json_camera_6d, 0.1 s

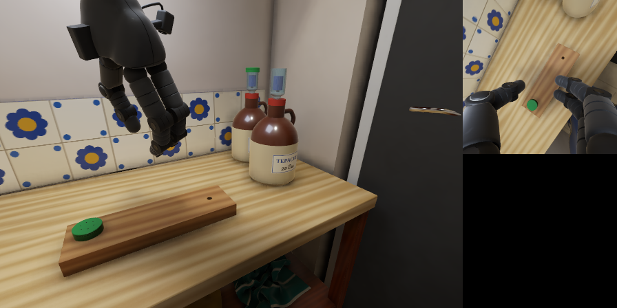R -136 -38 340, -3 74 67, 81 41 -42, 56, tips 0 -40 176, 15 38 178, -15 39 178. Base. Head 23 21. Camera 277, 0 -93 -36
{"arm": {"position": [-0.136, -0.038, 0.340], "rotation": [0.580, -0.531, 0.618, 0.814, 0.406, -0.416], "gripper": 0.056, "thumb": [0.000, -0.040, 0.176], "index": [0.015, 0.038, 0.178], "middle": [-0.015, 0.039, 0.178]}, "base": [0.000, 0.000, 0.000], "head": [0.399, 0.370]}

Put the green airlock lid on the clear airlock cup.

{"arm": {"position": [-0.167, -0.008, 0.336], "rotation": [0.669, -0.429, 0.606, 0.743, 0.401, -0.536], "gripper": 0.056, "thumb": [0.000, -0.040, 0.176], "index": [0.015, 0.038, 0.178], "middle": [-0.015, 0.039, 0.178]}, "base": [0.000, 0.000, 0.000], "head": [0.398, 0.372]}
